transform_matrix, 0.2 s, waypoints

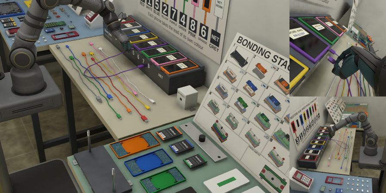R 514 -47 81, 22 0 -97, 1 -100 0, 0, tips 15 32 91, 16 44 92, 5 38 53. Base. Camera -147 -1418 802, 41 74 -54, 88 -47 2
matrix: 0.975 0.006 0.224 0.514 0.006 -1.000 -0.001 -0.047 0.224 0.002 -0.975 0.081; gripper: 0.000; thumb: 0.015 0.032 0.091; index: 0.016 0.044 0.092; middle: 0.005 0.038 0.053
base: 0.000 0.000 0.000

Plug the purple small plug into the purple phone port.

matrix: 0.980 -0.003 0.199 0.521 -0.003 -1.000 -0.003 -0.048 0.199 0.003 -0.980 0.083; thumb: 0.016 0.043 0.085; index: 0.018 0.034 0.086
base: 0.000 0.001 0.000
